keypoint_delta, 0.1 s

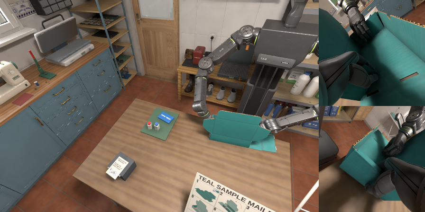R 274 954 693, -4 100 -8, 93 1 -37, 17, tips 14 29 102, 18 58 105, 3 59 105, -11 83 102, -23 70 92. L 462 968 602, -6 100 4, 99 7 -14, 0, tips 14 -36 102, 17 -47 105, 3 -43 102, -10 -38 101, -23 -43 91. Base. Camera 1832, -6 71 70, 100 9 0

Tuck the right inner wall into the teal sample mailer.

R499497500515500494484500506t500507498i500492498m500495499r500498500l500500500 L500509501504500500504500501t502474484i499518492m501505498r500501500l500500500 B500500500
